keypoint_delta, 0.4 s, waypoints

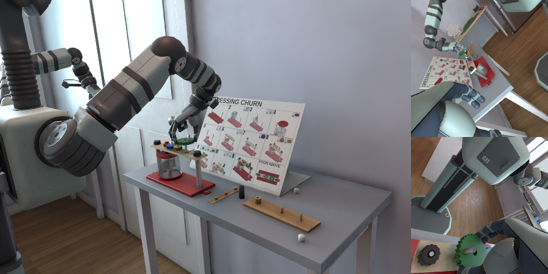R -87 299 1035, 0 100 0, -99 0 -11, 49, tips 13 10 104, 20 71 106, 5 72 105, -8 36 47. L -461 241 1336, 1 100 0, -81 1 59, 46, tips 13 -10 104, 20 -68 105, 5 -69 105, -8 -34 56. Base. Camera 469, -2 27 96, 100 7 0

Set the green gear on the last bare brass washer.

R500508499485499500515499502t500517497i499491499m500491499r500500500 L500500500500500500500500500t500501500i500500500r500500499 B500500500
